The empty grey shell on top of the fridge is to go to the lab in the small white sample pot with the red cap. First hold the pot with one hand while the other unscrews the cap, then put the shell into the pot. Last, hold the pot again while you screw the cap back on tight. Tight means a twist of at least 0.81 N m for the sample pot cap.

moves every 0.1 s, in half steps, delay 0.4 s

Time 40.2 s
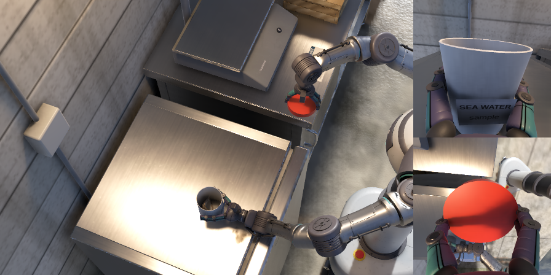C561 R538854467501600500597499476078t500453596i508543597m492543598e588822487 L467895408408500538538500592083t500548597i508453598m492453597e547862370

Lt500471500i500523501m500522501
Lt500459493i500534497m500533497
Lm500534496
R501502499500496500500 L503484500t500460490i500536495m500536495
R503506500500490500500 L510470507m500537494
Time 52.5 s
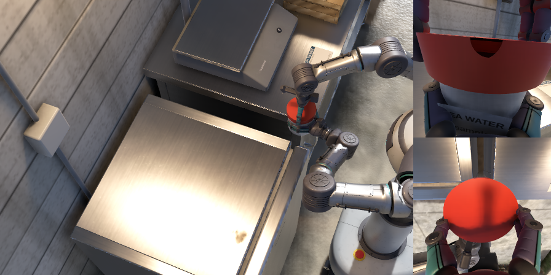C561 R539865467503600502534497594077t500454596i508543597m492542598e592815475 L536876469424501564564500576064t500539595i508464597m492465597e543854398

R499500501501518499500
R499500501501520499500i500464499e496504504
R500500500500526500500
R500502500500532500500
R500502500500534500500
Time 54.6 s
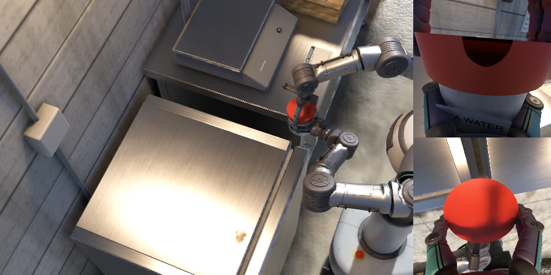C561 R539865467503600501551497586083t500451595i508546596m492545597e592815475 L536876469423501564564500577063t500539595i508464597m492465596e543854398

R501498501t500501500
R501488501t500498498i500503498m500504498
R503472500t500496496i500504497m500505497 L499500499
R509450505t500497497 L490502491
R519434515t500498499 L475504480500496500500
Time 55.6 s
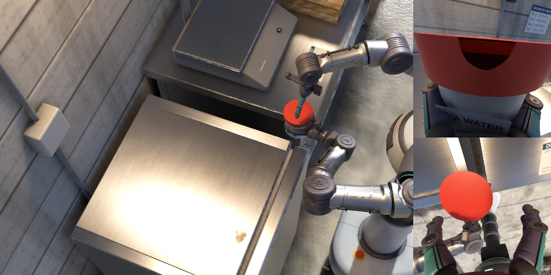C561 R542854470503600501552497585083t500443592i508555593m492555593e595811475 L532877466422501562562500578063t500538595i508464596m492464596e543854396

L402516427499480501500
L403514425500482500500
L403514425500482500500
L403514428500480500500
L403516428500480500500
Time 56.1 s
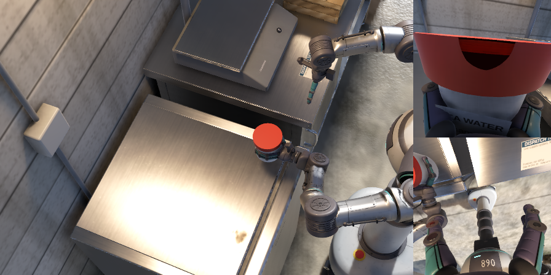C561 R549847475503600501552497585083t500444592i508556593m492555593e603804479 L507881448413500549549500587063t500538595i508464596m492464596e543853380

L402516427500480500500
L404516427500482500500
L407516429500482500500
L415516436499484501500
L438524455499488501500
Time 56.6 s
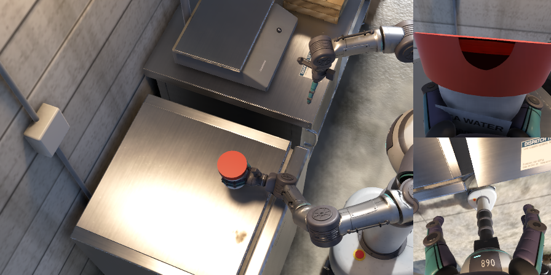C561 R549847475503600501552497585083t500444592i508556593m492555593e603804479 L480885428406500533533500594063t500538595i508464596m492464596e544854374

L465532473t500467496i500523498m500522498
L485526487t500489501i500508501m500508501
L497516494501498501500t500501500i500500501m500500501
L500508500
Lt500499500i500500501m500500501
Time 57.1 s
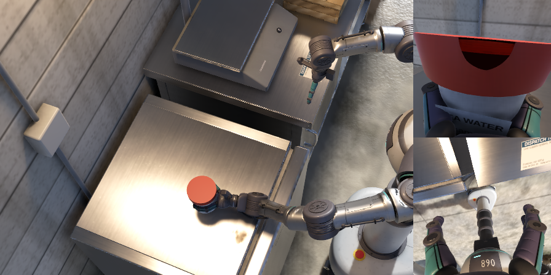C561 R549847475503600501552497585083t500444592i508556593m492555593e603804479 L459891413402500520520501598063t500538595i508464596m492464596e544862381

Lt500499501
Lt500500501i500498500m500498500
Lt500504501i500495500m500494500
Lt500507501i500490499m500490499
L503500500t500508501i500489499m500488499
L510500498499502499500i500493499m500493499
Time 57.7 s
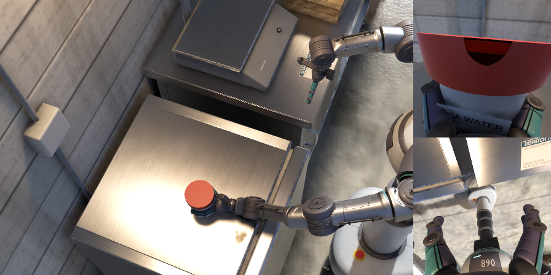C561 R549847475503600501552497585083t500444592i508556593m492555593e603804479 L458895411402499519519500598071t500543594i508461597m492461597e544866385

L522498496t500500501i500499500m500499500
L545494489i500502501m500503501
L564494486e512474427
L576490485501500499500t500499500e518478424
L579484485
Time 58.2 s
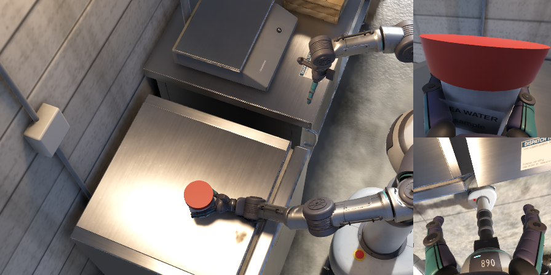C561 R549847475503600501552497585083t500444592i508556593m492555593e603804479 L459895411402500520520500598083t500552595i508448596m492448596e544866384

L572472487
L560460490
L544462494
L528472496
L514486499
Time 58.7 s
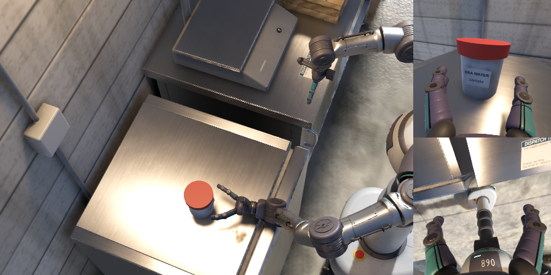C561 R549847475503600501552497585083t500444592i508556593m492555593e603804479 L475893408402501520520500598083t500550596i508450597m492450596e547859366

hold
L500498500
hold
hold
hold
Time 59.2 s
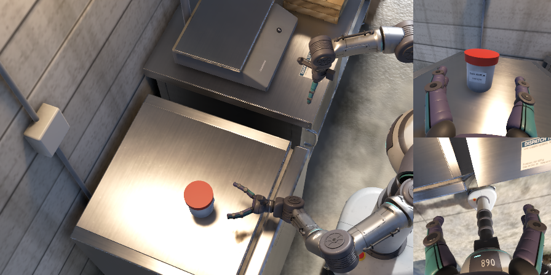C561 R549847475503600501552497585083t500444592i508556593m492555593e603804479 L486885406402501520520500598083t500550596i508450597m492450596e552854357

hold
hold
hold
hold
hold
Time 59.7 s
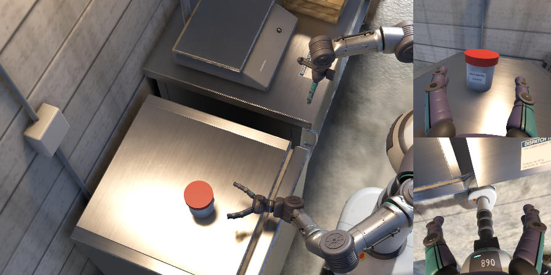C561 R549847475503600501552497585083t500444592i508556593m492555593e603804479 L486885406402501520520500598083t500550596i508450597m492450596e552854357

hold
hold
hold
hold
hold
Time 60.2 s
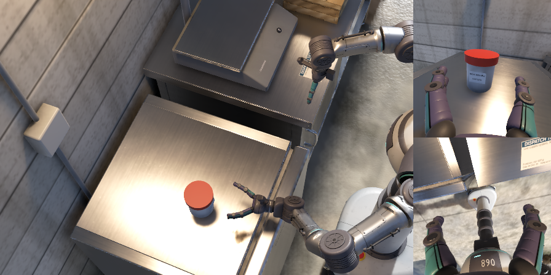C561 R549847475503600501552497585083t500444592i508556593m492555593e603804479 L486885406402501520520500598083t500550596i508450597m492450596e552854357

done
